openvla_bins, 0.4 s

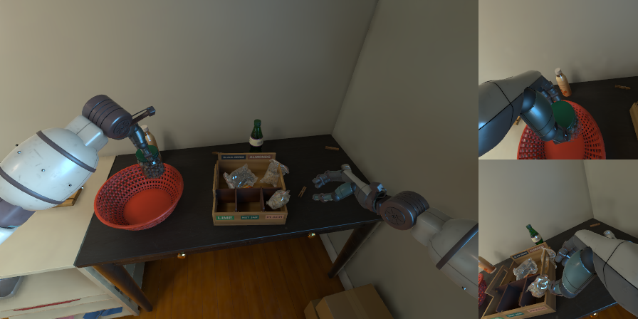R 279 104 766, -78 27 56, 30 -62 72, 50, tips 21 23 153, 30 93 155, 6 93 155. L -339 -37 786, 16 65 74, 56 55 -62, 68, tips 21 -5 154, 30 -94 154, 5 -93 155. Base. Head 8 42. Camera 1532, 0 -74 -67

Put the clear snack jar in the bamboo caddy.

128 128 128 128 128 128 107 128 128 128 128 128 128 128 128 128 202 133 119 128 128 128 114 128 128 128 128 128 128 128 128 128 128 128 128 128 128
